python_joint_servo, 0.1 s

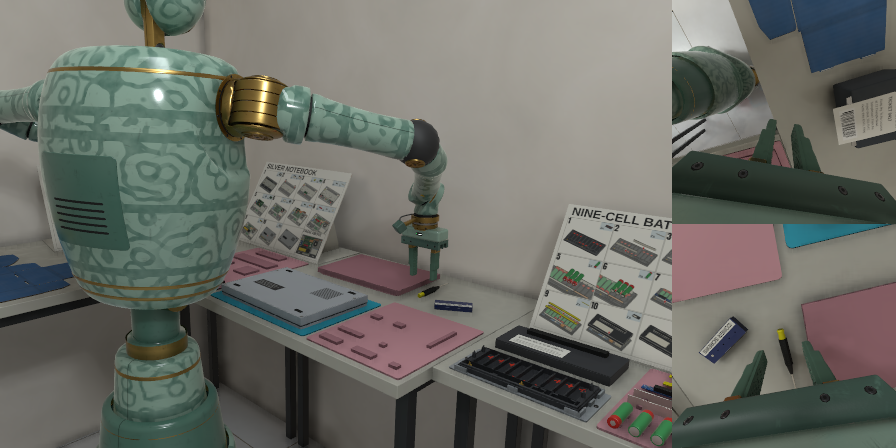R joints 77 54 -103 70 108 -71 55, 493 -434 63, 1 -1 -100, 30 95 -1, 50. L joints 29 90 -57 133 88 -78 20, 266 379 130, 0 0 -100, 77 64 0, 22. Torso joints 398. Base. Camera -853 -819 506, 88 41 -22, 43 -90 1
right.servo_j([1.348, 0.950, -1.803, 1.227, 1.892, -1.245, 0.956])
right.gripper.move(0.050)
left.servo_j([0.504, 1.577, -1.001, 2.325, 1.543, -1.370, 0.355])
left.gripper.move(0.022)
torso.move(0.398)
base.move(0.000, 0.000, 0.000)

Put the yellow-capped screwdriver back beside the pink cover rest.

right.servo_j([1.433, 1.056, -1.847, 1.505, 1.835, -1.294, 1.155])
right.gripper.move(0.057)
left.servo_j([0.504, 1.575, -1.002, 2.323, 1.543, -1.371, 0.355])
